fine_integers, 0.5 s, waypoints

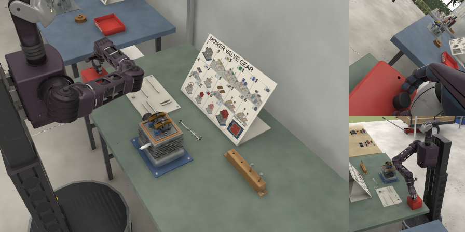R 327 315 91, 1 0 -100, 0 100 0, 38, tips 13 14 105, 20 65 105, 5 65 105, -9 33 56, -18 33 50. Base. Camera -35 -1000 1080, 37 61 -70, 86 -51 1
32661,31506,9076,-41,31359,3,3799,1266,1403,10466,1967,6460,10532,513,6464,10543,-857,3346,5562,-1810,3269,5007,0,0,0

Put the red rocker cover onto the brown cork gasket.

32646,31499,8614,-45,31338,24,2799,1256,1997,10461,1967,5958,10531,513,5958,10533,-861,3331,5476,-1787,3262,5009,12,5,5
